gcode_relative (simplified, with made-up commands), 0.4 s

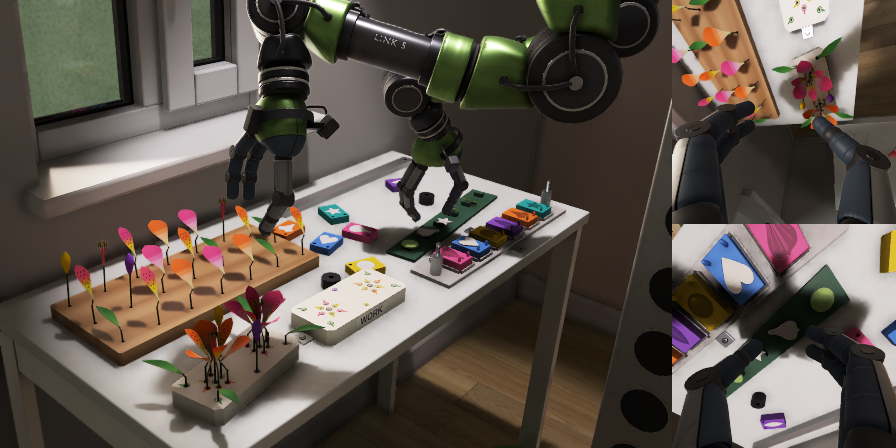R 346 -36 63, 1 0 -100, 52 86 1, 47, tips 0 -33 146, 12 32 147, -12 32 147. L 317 422 221, 24 14 -96, -92 35 -18, 64, tips 0 41 146, 12 -40 147, -12 -40 147. Base. Camera -318 1021 608, 58 -69 -43, -76 -65 4

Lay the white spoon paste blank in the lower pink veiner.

T1 G91 G1 X-0.1 Y-1.6 Z-31.6 A-0.2 B0.6 C0.0 S47.6
T2 G91 G1 X0.0 Y0.0 Z0.0 A0.0 B0.0 C0.0 S64.3
